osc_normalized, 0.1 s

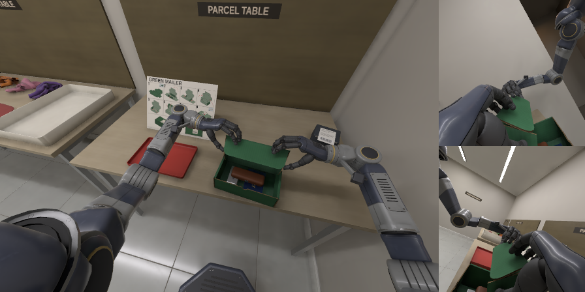R 492 -130 1025, -5 75 -66, 22 65 73, 65, tips 17 4 124, 21 82 125, 6 87 124, -14 85 122, -28 84 109. L 525 56 1025, -31 -69 -66, 2 69 -72, 59, tips 16 -9 124, 21 -77 125, 6 -88 125, -13 -86 121, -27 -80 109. Base. Head 11 46. Camera 110 15 1450, 68 13 -72, 19 -98 0

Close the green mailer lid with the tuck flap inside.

[-0.055, 0.009, -0.046, -0.048, -0.054, 0.062, -0.06, 0.000, 0.000, 0.000, 0.000, 0.007, 0.003, 0.000, 0.000, 0.000, 0.000, 0.000, 0.000, 0.000, 0.008, 0.000, -0.055, 0.010, -0.046, 0.027, -0.065, -0.063, -0.26, 0.000, 0.013, 0.000, 0.000, -0.020, 0.000, 0.001, -0.009, 0.000, -0.001, -0.010, -0.001, 0.000, -0.021, -0.002, 0.000, 0.000, 0.000, 0.000, 0.000]
